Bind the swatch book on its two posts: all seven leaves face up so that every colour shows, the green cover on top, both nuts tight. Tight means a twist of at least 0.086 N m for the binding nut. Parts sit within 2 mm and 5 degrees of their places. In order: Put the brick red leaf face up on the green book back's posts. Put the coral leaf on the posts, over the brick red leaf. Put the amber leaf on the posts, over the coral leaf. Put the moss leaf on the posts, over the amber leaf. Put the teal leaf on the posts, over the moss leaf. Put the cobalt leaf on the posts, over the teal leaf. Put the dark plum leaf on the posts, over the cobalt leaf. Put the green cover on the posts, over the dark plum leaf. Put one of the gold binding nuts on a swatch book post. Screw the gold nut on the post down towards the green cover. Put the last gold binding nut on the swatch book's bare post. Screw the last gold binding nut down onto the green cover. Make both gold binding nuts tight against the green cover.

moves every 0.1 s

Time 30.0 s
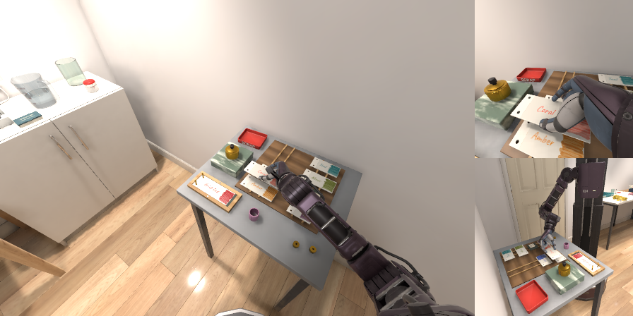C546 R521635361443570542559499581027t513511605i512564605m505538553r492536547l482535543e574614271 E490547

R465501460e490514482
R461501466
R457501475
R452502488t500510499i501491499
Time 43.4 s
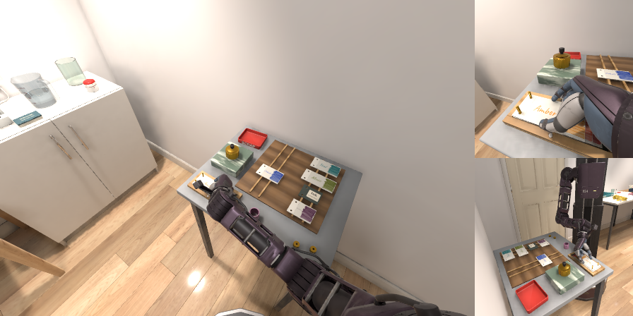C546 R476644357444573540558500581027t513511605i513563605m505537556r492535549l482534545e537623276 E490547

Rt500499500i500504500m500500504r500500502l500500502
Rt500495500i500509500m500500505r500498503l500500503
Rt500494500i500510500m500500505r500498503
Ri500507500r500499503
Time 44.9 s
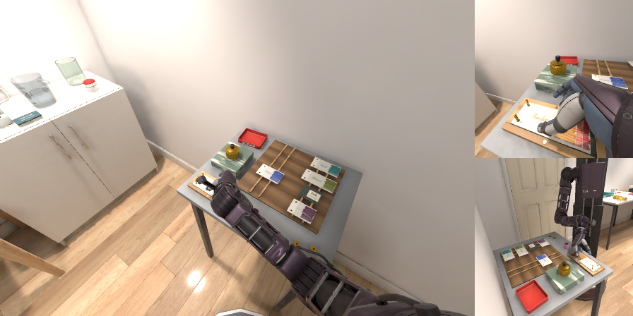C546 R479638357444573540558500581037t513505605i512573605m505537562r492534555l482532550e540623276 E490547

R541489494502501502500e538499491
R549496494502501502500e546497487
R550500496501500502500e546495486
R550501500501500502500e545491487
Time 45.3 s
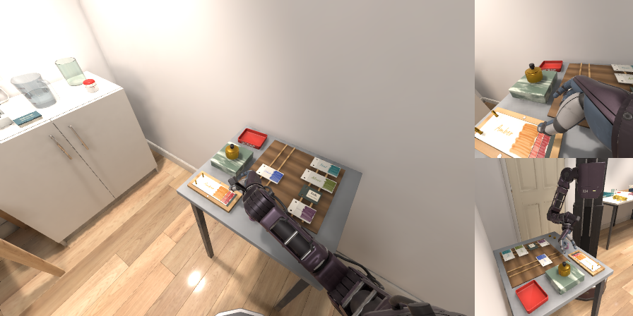C546 R499635355442570542559500581037t513505605i512573605m505537562r492534555l482532550e557622271 E490547

R551501503e543487489
R551501506e541483491
R550501507e539481493
R550501507e537479493
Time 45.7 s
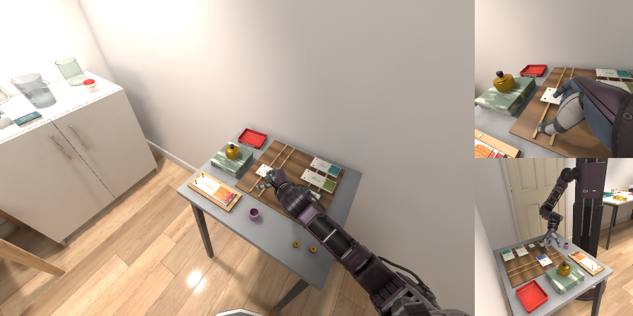C546 R524636357442569542559500581037t513505605i512573605m505537562r492534555l482532550e575615267 E490547

R551502507e536477493
R551502507e533475493
R552501507e531473494
R551501507e528473495
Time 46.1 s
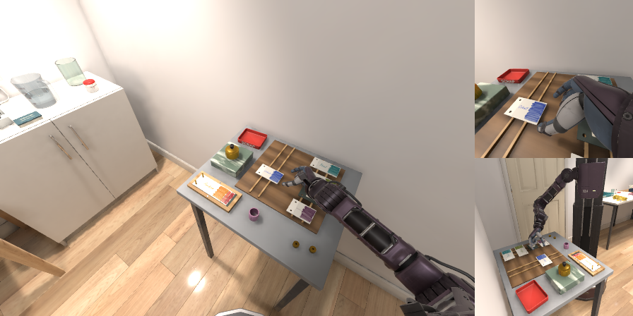C546 R546637360442569542559500581037t513505605i512573605m505537562r492534555l482532550e590605263 E490547

R550501507e525472497
R550500507
R545501506
R537501505
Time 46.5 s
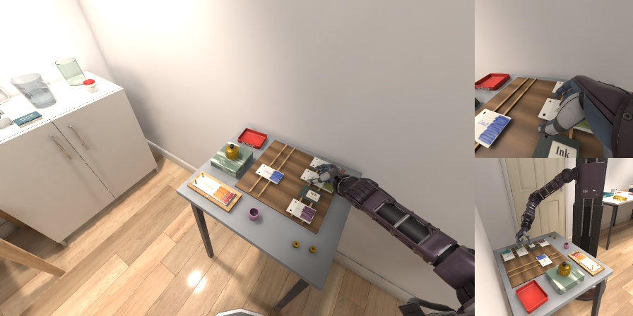C546 R567637362441569542559500581037t513505605i512573605m505537562r492534555l482532550e599593263 E490547

R527500504
R518500503
R509500501
hold
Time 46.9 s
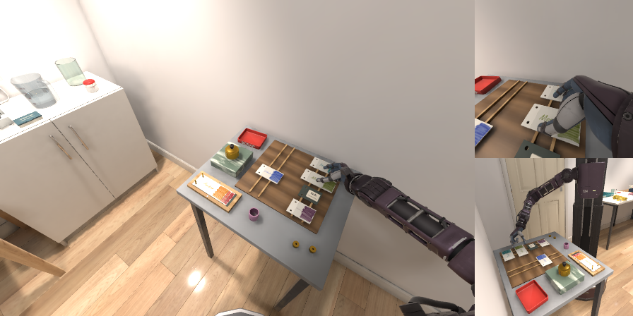C546 R574637363442569542559500581037t513505605i512573605m505537562r492534555l482532550e602588263 E490547

hold
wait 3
R498500500
hold
hold
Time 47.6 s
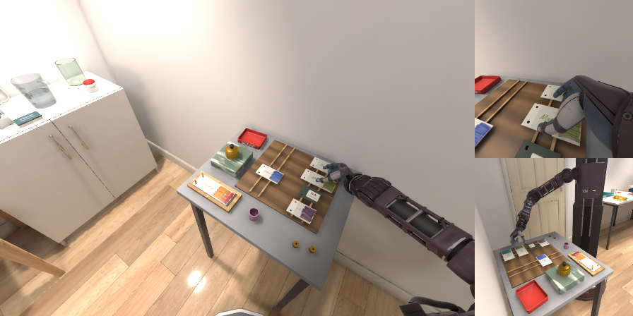C546 R573638363442569542559500581037t513505605i512573605m505537562r492534555l482532550e601588264 E490547

hold
R499506499
R499512499
R499514499
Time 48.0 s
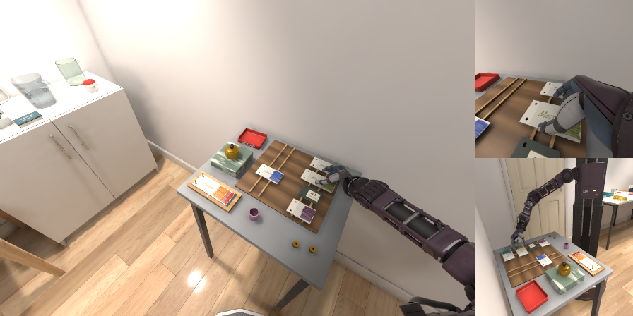C546 R573641363442569542559500581037t513505605i512573605m505537562r492534555l482532550e601590264 E490547

R499513500t500503500i500495500
R500510500
R500506499t500503500i500495500
R499503499t500503500i500495500
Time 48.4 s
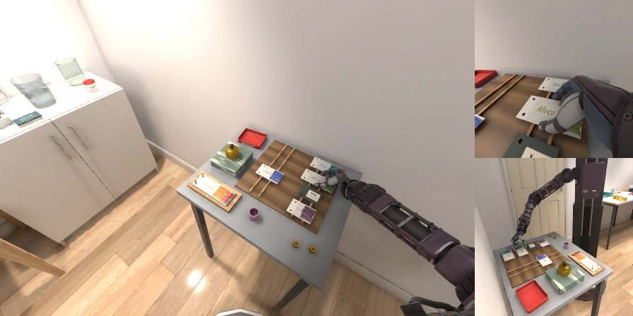C546 R574645363442569542559500581032t513508605i512568605m505537562r492534555l482532550e599592264 E490547

Rt500503500i500495500
Ri500495500
Rt499503500i500495500
Rt499504500i500495500
Ri500495500
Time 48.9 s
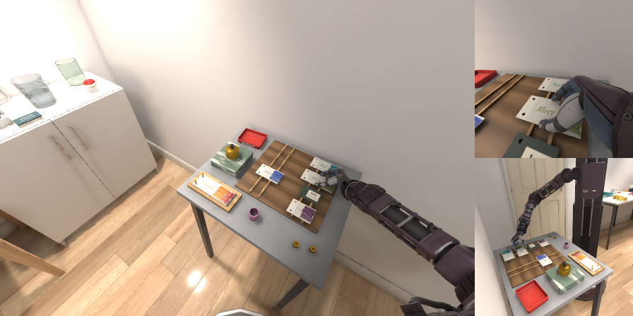C546 R574645363442569543559500581028t513510605i513564606m505537562r492534555l482532550e599592264 E490547

Rt500504500i500499500
Rt500502499i500497499
R499499500t500507499i501492498m500500498r500500499l500501499
R499492500t500512498i501487497m500500497r500500497l501500498
R496483499t500511499i501489498
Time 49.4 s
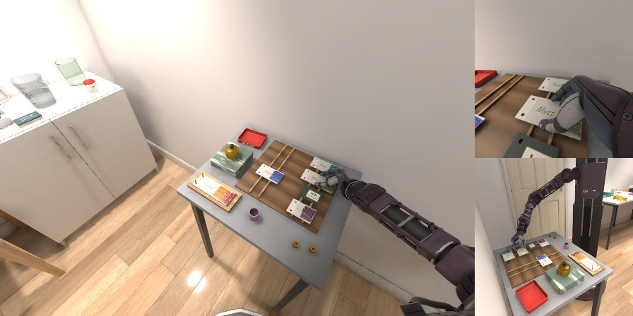C546 R574644363442569542559500581027t513510604i513563605m505537562r492534555l482533550e599592264 E490547

R486477496t500507499i500493499m500500497l501500498
R474477494500500499500t500506499i500494499m500500497r500500498l500500498e502499496
R461486491t500507499r500500498l500500498
R453494489t500508500i501492499m500500497r500500498l500500498
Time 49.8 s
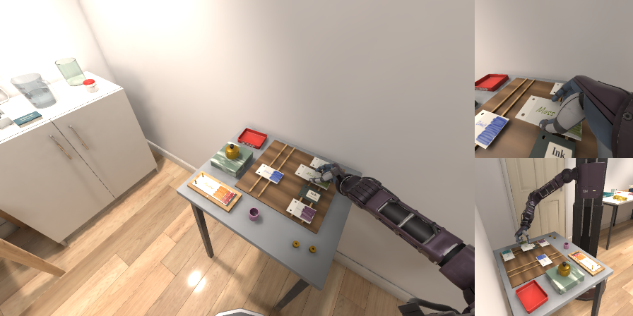C546 R564636361443570542559500581027t513510604i512563605m505537557r492533552l482533547e599592262 E490547

R450499488499499499500t500510500i501491499r500501498
R449500487t500508500i501492499m500500498l500501498
R449500487t500506499i501494499
R450499488r499501499e475524504
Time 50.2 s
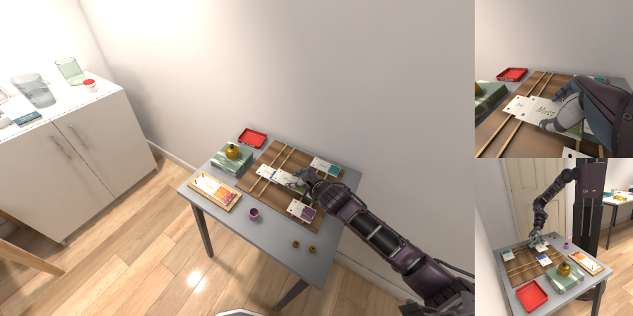C546 R545635356443571541559500581027t513510605i512563605m505537555r492534550l482533545e590605261 E490547

R450499488m500500501
R450500488499499499500r500501500l500500501
R450500488
R449500489e463521508
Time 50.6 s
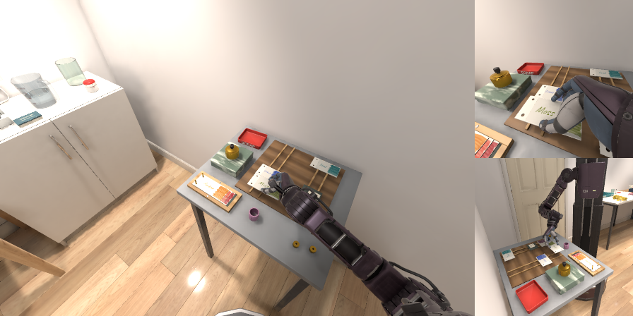C546 R524635352443572540558500581027t513510604i513563605m505537556r492535549l482534545e577615264 E490547

R448500493500500499500e461519510
R449500498e458515512
R448501503e455512514
R450501507e456508516
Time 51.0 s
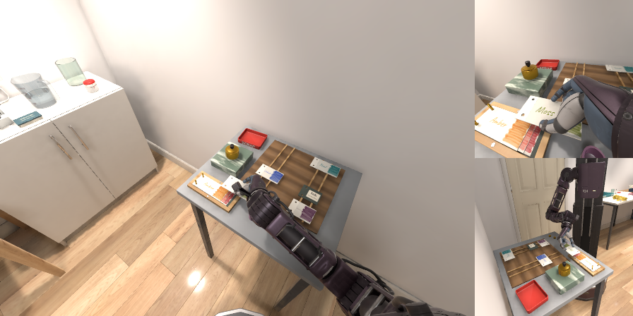C546 R499636350444572540558500581027t513510604i513563605m505537556r492535550l482534545e559622269 E490547

R456501509
R463501509
R473501506
R482500503
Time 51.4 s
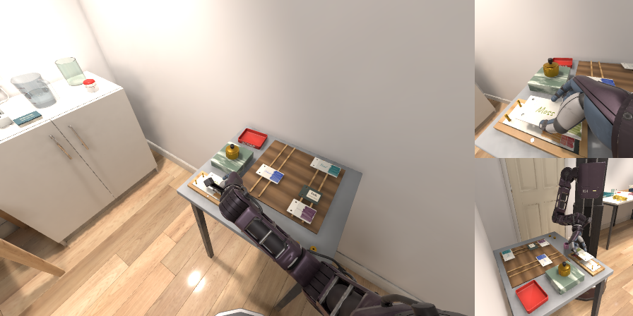C546 R483636354444572540558500581027t513510604i513563605m505537556r492535550l482534545e544624274 E490547

R491499501
R497500500
hold
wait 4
R500500500
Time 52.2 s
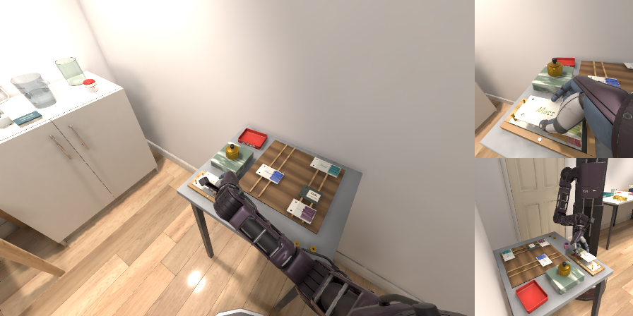C546 R481636355444572540558500581027t513510604i513563605m505537556r492535550l482534545e542624275 E490547

hold
hold
R500499499
hold
R496500501
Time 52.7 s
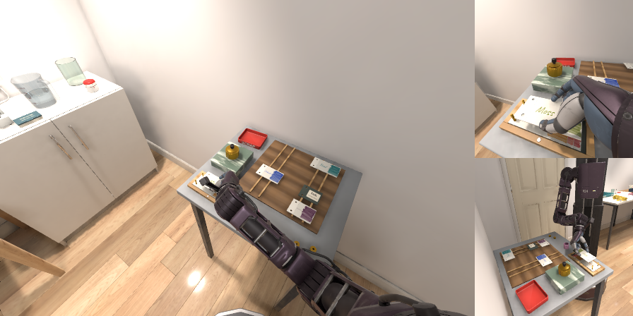C546 R481636355444572540558500581027t513510604i513563605m505537556r492535550l482534545e542624275 E490547

R491502504500501500500
R488502506
R486502507500501501500
R488502506
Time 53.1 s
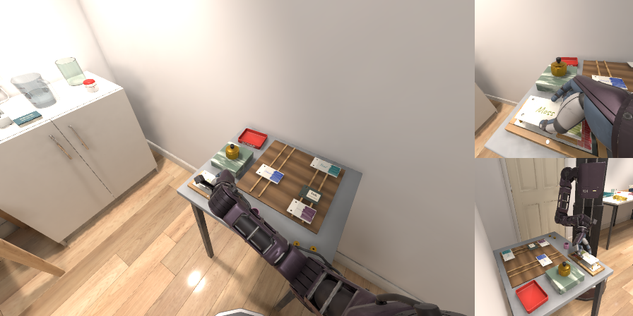C546 R477637357444572541559500581027t513510604i513563605m505537556r492535550l482534545e538623277 E490547

R491502504
R495501502500501500500
R498501500
R499502500500500500500
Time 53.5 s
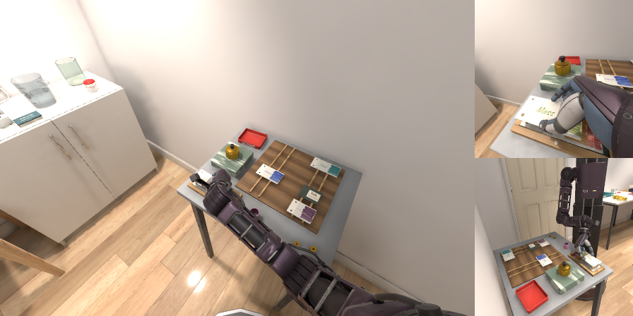C546 R475638358444572541560501580027t513510604i513563605m505537556r492535550l482534545e535623277 E490547

R500503500
R500504500
R500505499e503500501
R499503499
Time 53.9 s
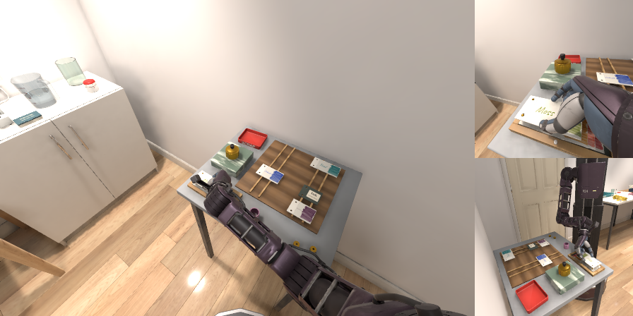C546 R475640359444572541560501580027t513510604i513563605m505537556r492535550l482534545e536623277 E490547

hold
R499500499
hold
hold
R499501499
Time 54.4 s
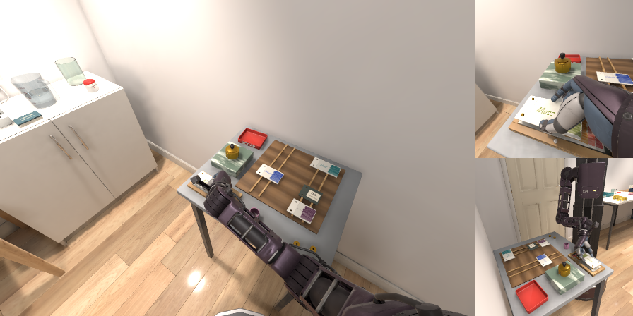C546 R475640358444572541560501580027t513510604i513563605m505537556r492535550l482534545e536623277 E490547

R499503499
R499505500
R499506500
R500506499
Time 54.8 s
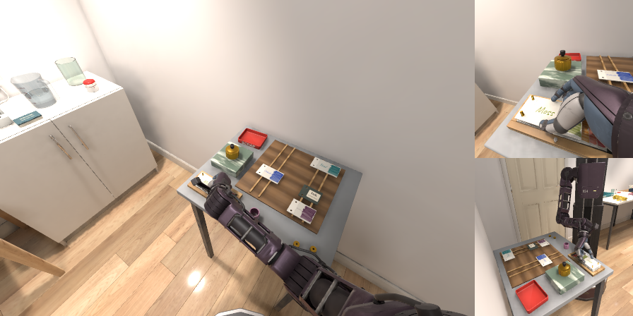C546 R475642359444572541560501580027t513510604i513563605m505537556r492535550l482534545e536623277 E490547

R500505499500500499500
hold
R499502499t500506500
Rt500504500i500498500m500500502r500500501l500500501
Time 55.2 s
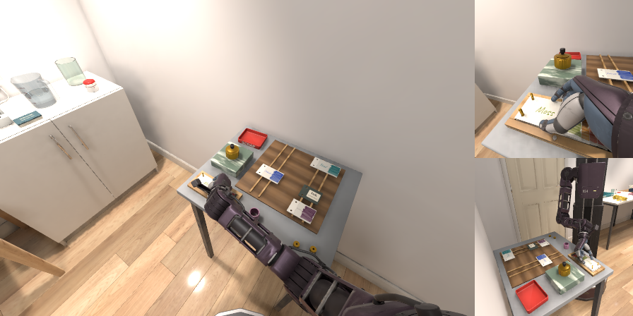C546 R475643358445572541560500580027t513510604i513563605m505537556r492535550l482534545e535623277 E490547

Rt500499500i500505500m500500504r500498503l501499502
Rt500496500i500510500m500500505r500499503l501498503
Rt500494500i500511500m500500505
Rt500495500i500507500r500500502l500500501
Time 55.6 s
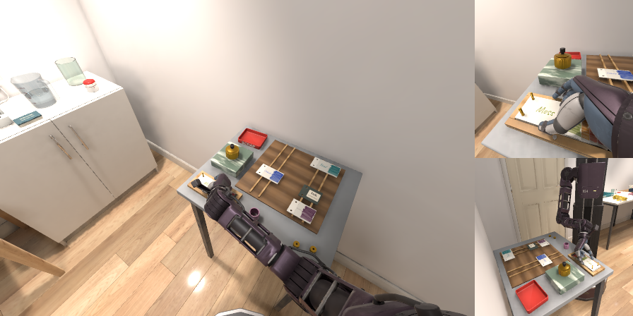C546 R475644358445572541560500580034t513507604i513571605m505537561r492534553l483532548e535623276 E490547

Rt500498500l500500501
Rr500500502
Rl500500501
Rr500500502
hold
Rl500501501
hold
R499498500
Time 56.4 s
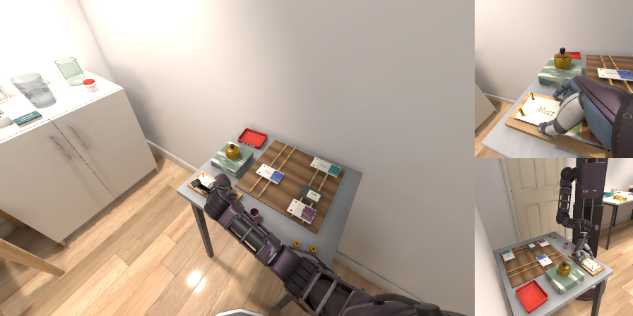C546 R475644358445572541560500580037t513505604i513573605m505537563r492534556l482533550e535623277 E490547

R500490500
R504482499
R517480496500500501500
R532483493501500501500e532500495
